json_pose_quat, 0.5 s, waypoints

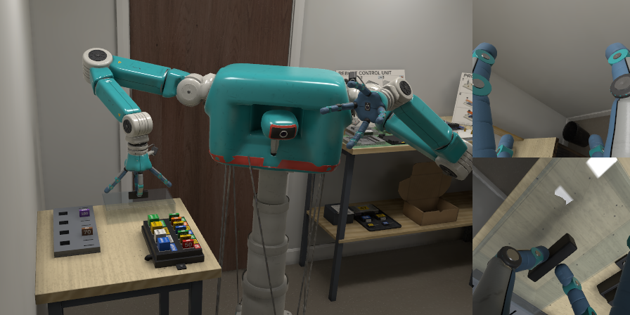R 230 -401 72, -1 0 -100, 89 46 -1, 14, tips 0 -12 123, 96 0 108, 0 15 123, -95 0 110. L 461 188 420, 82 -57 -11, -57 -82 -5, 126, tips 0 73 123, 73 0 123, 0 -73 123, -73 0 123. Base. Camera 1643 71 705, -94 -11 -33, -14 99 5
{"right": {"position": [0.230, -0.401, 0.072], "rotation": [0.002, -0.518, -0.855, 0.002], "gripper": 0.014, "thumb": [0.000, -0.012, 0.123], "index": [0.096, 0.000, 0.108], "middle": [0.000, 0.015, 0.123], "ring": [-0.095, 0.000, 0.110]}, "left": {"position": [0.461, 0.188, 0.420], "rotation": [0.182, 0.704, -0.241, 0.643], "gripper": 0.126, "thumb": [0.000, 0.073, 0.123], "index": [0.073, 0.000, 0.123], "middle": [0.000, -0.073, 0.123], "ring": [-0.073, 0.000, 0.123]}, "base": [0.000, 0.000, 0.000]}

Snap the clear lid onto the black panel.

{"right": {"position": [0.229, -0.401, 0.069], "rotation": [0.004, -0.517, -0.856, 0.003], "gripper": 0.000, "thumb": [0.000, 0.003, 0.115], "index": [0.092, 0.000, 0.111], "middle": [0.000, -0.006, 0.112], "ring": [-0.094, 0.000, 0.111]}, "left": {"position": [0.461, 0.189, 0.420]}}
